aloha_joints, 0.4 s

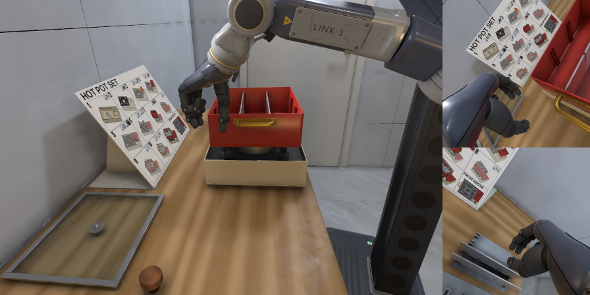R joints 37 95 -127 87 56 -27 65, 571 -172 176, 0 0 -100, 97 26 0, 12, tips 15 34 124, 23 60 125, 6 60 125, -10 40 66, -21 39 59. L joints 104 50 -82 102 67 -70 -25, 402 414 207, 0 0 -100, -97 25 0, 50, tips 15 -14 125, 24 -79 126, 6 -79 125, -10 -40 66, -21 -39 59. Torso joints 705. Base. Camera 176 883 399, 36 -83 -43, -93 -37 -5
[1.815, 0.876, -1.438, 1.787, 1.163, -1.214, -0.434, 0.52, 0.015, -0.014, 0.125, 0.024, -0.079, 0.126, 0.006, -0.079, 0.125, -0.010, -0.040, 0.066, -0.021, -0.039, 0.059, 0.643, 1.662, -2.219, 1.517, 0.977, -0.465, 1.129, 0.12, 0.015, 0.034, 0.124, 0.023, 0.060, 0.125, 0.006, 0.060, 0.125, -0.010, 0.040, 0.066, -0.021, 0.039, 0.059, 0.705, 0.000, 0.000, 0.000]

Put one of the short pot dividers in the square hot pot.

[1.816, 0.877, -1.438, 1.789, 1.164, -1.215, -0.434, 0.52, 0.015, -0.014, 0.125, 0.024, -0.079, 0.126, 0.006, -0.079, 0.125, -0.010, -0.040, 0.065, -0.021, -0.039, 0.059, 0.646, 1.459, -2.219, 1.391, 0.789, -0.448, 1.154, 0.12, 0.015, 0.034, 0.124, 0.023, 0.060, 0.125, 0.006, 0.060, 0.125, -0.010, 0.041, 0.066, -0.021, 0.039, 0.059, 0.705, 0.000, 0.000, 0.000]
